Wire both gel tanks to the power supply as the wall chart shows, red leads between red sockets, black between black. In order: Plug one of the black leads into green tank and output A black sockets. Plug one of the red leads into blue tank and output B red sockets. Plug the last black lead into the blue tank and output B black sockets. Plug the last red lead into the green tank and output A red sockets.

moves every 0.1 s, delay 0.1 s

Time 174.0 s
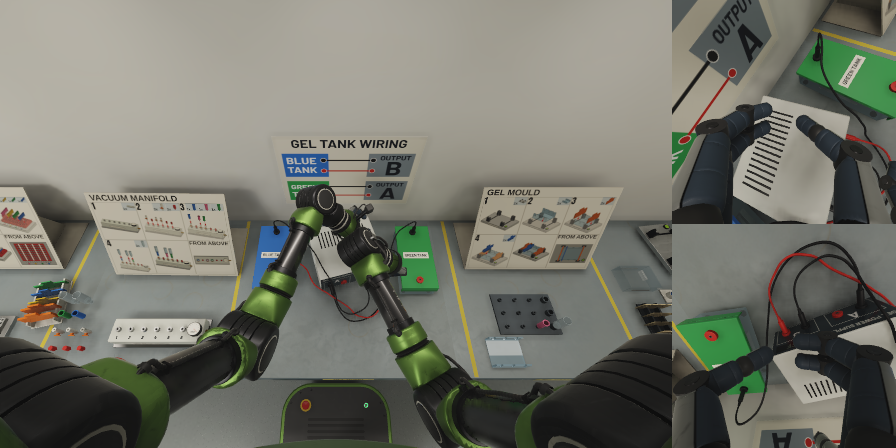C557 R534709338500599515401498510020t500481629i512517631m488518630e552659252 L521696370544574551543533416026t500522645i512479647m488478647e458653274 E500557

R520495503506519513500 L503506476516518508500
R520494504506519513500 L502506476516518509500
R520493503506519512500 L502505476515518509500
R520493502506520512500 L502504476515518509500
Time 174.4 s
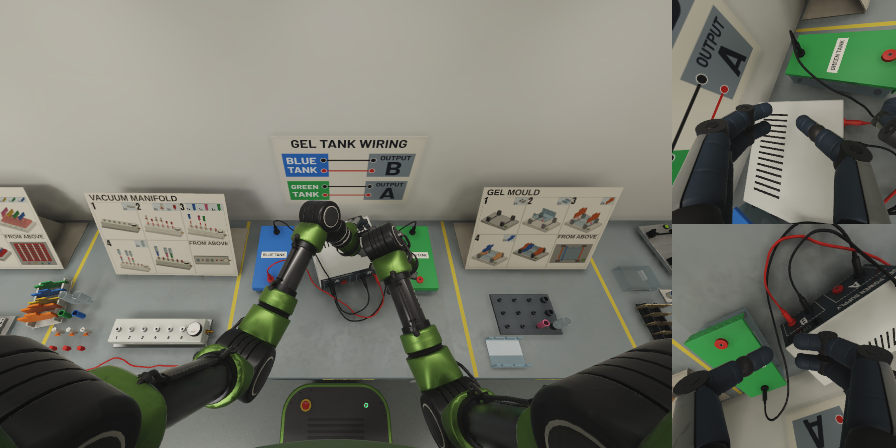C557 R540708339489597523406482530020t500481629i512517631m488518630e554659249 L522698362548569555521552417026t500522645i512479647m488478647e456656267 E500557

R520493502506520512500 L502504475515518509500
R520493502506520513500 L502504475515519509500
R520493502506520512500 L502504475514519510500
R520493502506520512500 L501504476514519510500
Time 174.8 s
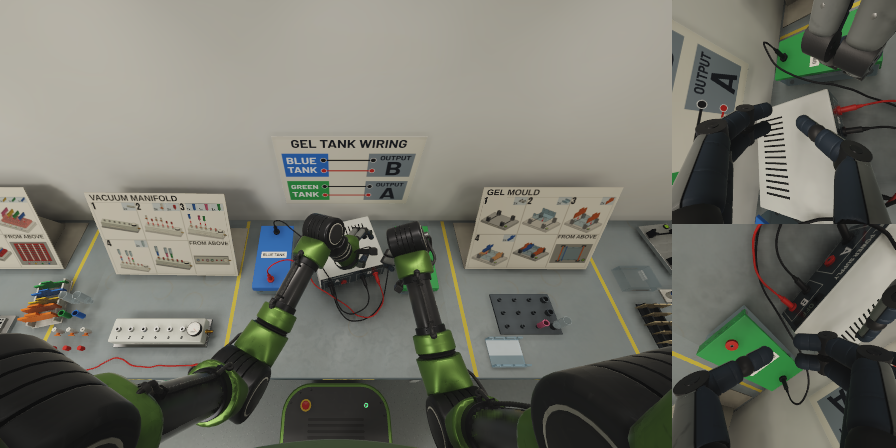C557 R547705341482593532419467549020t500481629i512517631m488518630e556659246 L523699355553564555498566425026t500522645i512479647m488478647e454658260 E500557

R520493502506520512500 L501504476513519510500
R519493502506520512500 L501504476513519510500
R519492501505520512500 L501504476513519510500
R519492501505520512500 L501503476513520510500
